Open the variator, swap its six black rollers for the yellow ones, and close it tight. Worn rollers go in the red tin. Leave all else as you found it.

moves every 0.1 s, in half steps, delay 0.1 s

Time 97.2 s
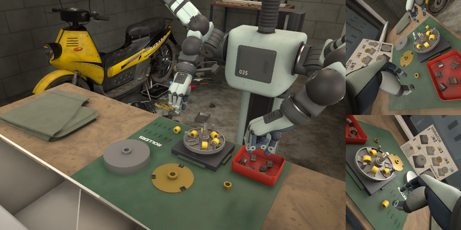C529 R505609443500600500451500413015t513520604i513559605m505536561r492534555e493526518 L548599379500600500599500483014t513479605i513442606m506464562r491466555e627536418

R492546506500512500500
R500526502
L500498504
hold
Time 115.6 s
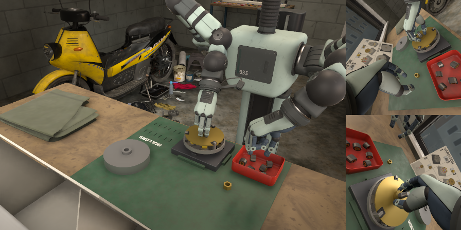C529 R523612418496600499469498405020t512522604i520554605m505555606r492536547e504532495 L549599379500600500598500483014t513479605i513442606m506464562r491466555e627536418

Rt500499500
R500500502t500499500i499501500m500501499
R500492504t500498500i500502500m500502500
R500478504t501494500i500506500m500506500r500499502
R502458504t501492500i500510499m500509499r500499504
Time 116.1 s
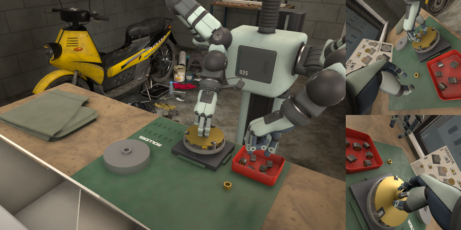C529 R523612418496600500469498405024t511520604i520556606m504558606r492536547e504531495 L548599379500600500598500483014t513479605i513442606m506464562r491466555e627536418

R498444502i500509500m501509499r500499504
R476442499498498500500m501505499r500499505
R448454492500496500500r500499504
R411480486500494498500r500499504
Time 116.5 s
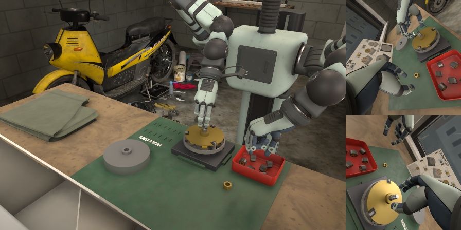C529 R522602417495600499470498405041t512512604i520566605m505567605r492535552e504527500 L549599379500600500598500483014t513479605i513442606m506464562r491466555e627536418

R385504481502492496500
R371518478502492496500e442546509
R367518476500492498500
R369518478500492498500
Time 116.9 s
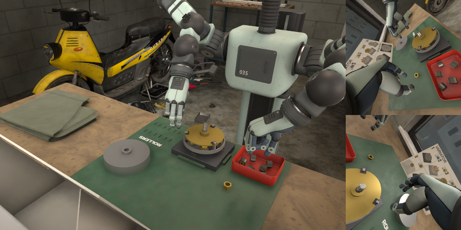C529 R500601413497600500475499403042t512512604i520566606m505567605r492534555e495533503 L548599379500600500598500483014t513479605i513442606m506464562r491466555e627536418

R373518478500490498500
R389526481500492498500
R413536486498494498500
R452544492498496498500
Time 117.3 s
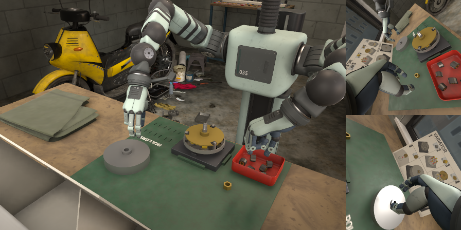C529 R473606408499600500481500402042t512512604i520566606m505567605r492534555e489542501 L548599379500600500598500483014t513479605i513442606m506464562r491466555e627536418

R484544499
R500528502
hold
hold
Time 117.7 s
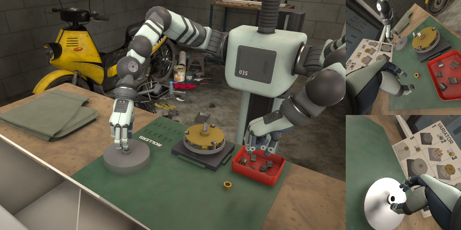C529 R467615407500600500483500401042t512512604i520566606m505567605r492534555e486548499 L548599379500600500598500483014t513479605i513442606m506464562r491466555e627536418

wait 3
R502498502
hold
hold
R502498502
hold
hold
R498514506t500502500i500499500
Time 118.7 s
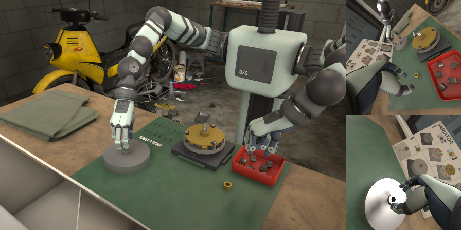C529 R467615407500600499483499402042t512512604i520566606m505567605r492534555e486548499 L548599379500600500598500483014t513479605i513442606m506464562r491466555e627536418

R494530508502498500500t501509499i499495499m500496499r500500499
R494536506t500502500i500499500m500499500r500501500
R498530502500500500500t500505500i500497500m500497500r500500499
R502518502t501513497i499493499m500493499r500500498
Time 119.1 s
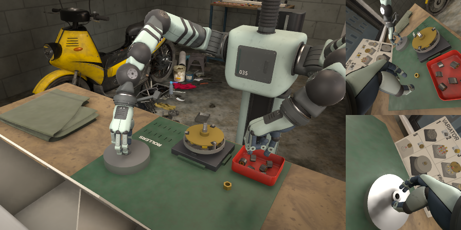C529 R466620407500600500483500401035t513516604i520564605m505565605r492534555e485550498 L548599379500600500598500483014t513479605i513442606m506464562r491466555e627536418

Rt500502500i500497500m500498500r500500501
Rt500503500i500495500m500496500r500500501
Rt499495501i501495501m500495501
Ri500491501m500491501
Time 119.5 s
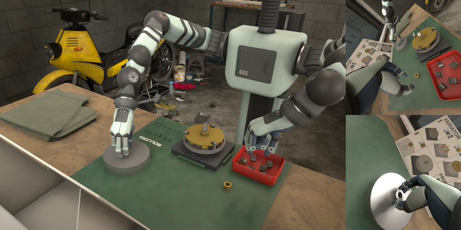C529 R466622407500600500483500401026t513521604i520559605m505561605r492534555e485551498 L548599379500600500598500483014t513479605i513442606m506464562r491466555e627536418

Rt500501500i500499500m500494500
Rt501514497i499496498m500497498r500500499
Rt502526492i498492496m499494496r500500497
Rt503530489i498487495m499490494
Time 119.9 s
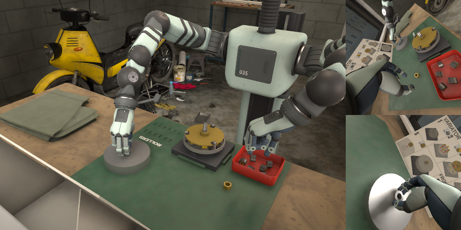C529 R466622407500600500483500401022t513521604i520555605m506556605r492534555e485551498 L548599379500600500598500483014t513479605i513442606m506464562r491466555e627536418

R500500502t503527490
Rt502520493i499488496m500489496r500500498
Rt501519494i499489497m500491497r500500498
R500502502r500500498
Rr500500498
R500506502t501522492i498488496m500489496r500500498
R500508502t502525490i498487495m500488495r500500498
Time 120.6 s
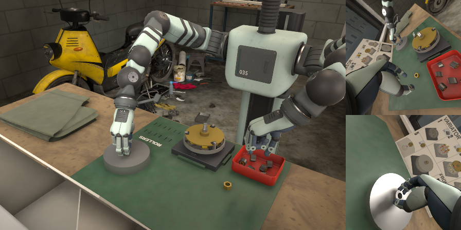C529 R466622407500600500483500401020t513523604i520555605m505556604r492534550e485552498 L548599379500600500598500483014t513479605i513442606m506464562r491466555e627536418

Rt502528489i498486495m499487495r500501498
hold
R500502502
R500496504r500501499
R500484504
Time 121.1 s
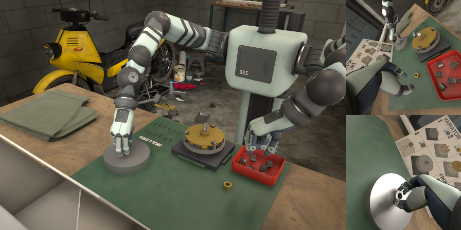C529 R466622407500600500483500401019t513523604i520555605m504556604r492535548e485552498 L549599379500600500598500483014t513479605i513442606m506464562r491466555e627536418

R500466504t502525490i498488496m501489495
R502434502t501521493i498490497m501490496r500501499
R506406502t502524491i498488496m501489495
R518394505t503526490i498486496m499487495e522460503
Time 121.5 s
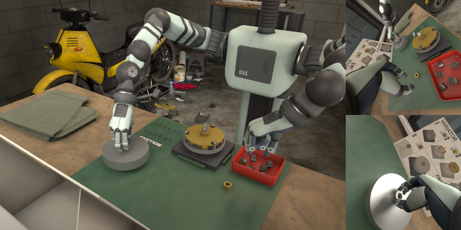C529 R466616407500600500483500401020t512523604i520555605m505556605r492536547e486548499 L548599379500600500598500483014t513479605i513442606m506464562r491466555e627536418

R535396510t503528488i498486495m499486494 L500500502t500501500i500499500
R567424515 L490510502t500502500
R597456519 L478520505
R613484525 L460538508
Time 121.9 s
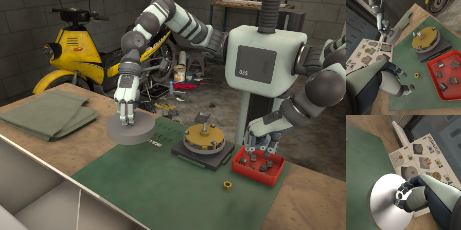C529 R473596409500600500483500401019t511523604i519555605m505556605r492536546e490538502 L547600379500600500598500483015t513480605i513441606m506464562r491466555e626536418

R619496526 L446554509
R621502524 L440564509
R619502524500500500500 L446564509
R615500525e527482489 L468552506
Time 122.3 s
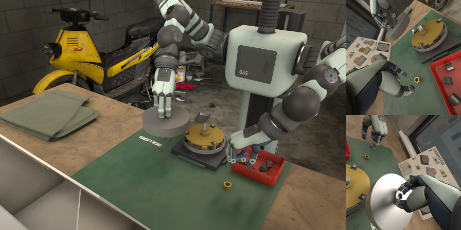C529 R498594413500600500483500401019t511523604i519555605m505557605r492536546e494531506 L537610380500600501598500483016t513481605i513441606m506463562r491466555e617542415

R607500523 L490538504
R583500518 L500518504
R555498513 L502506502
R526498507500500500500
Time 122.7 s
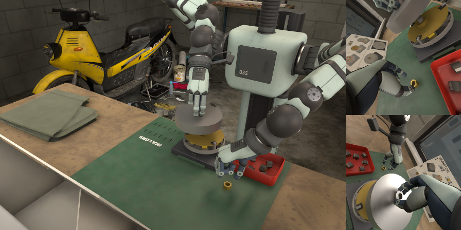C529 R520595418500600500483500401019t511523604i519555605m505557605r492536546e500527505 L533619381500600500598500483016t513481605i513441606m506463562r491466555e613547413

hold
hold
L500498504
hold
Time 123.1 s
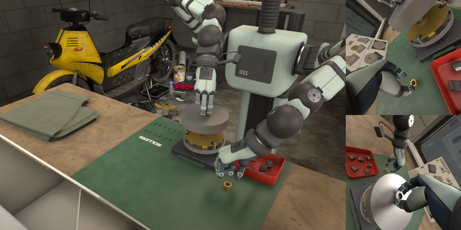C529 R523595418500600500483500401019t511523604i519555605m505557605r492536546e501526504 L533619380500600500598500483016t513481605i513441606m506463562r491466555e613547413

R502500502
R502502502500500502500
R502504502
R504504502498500502500
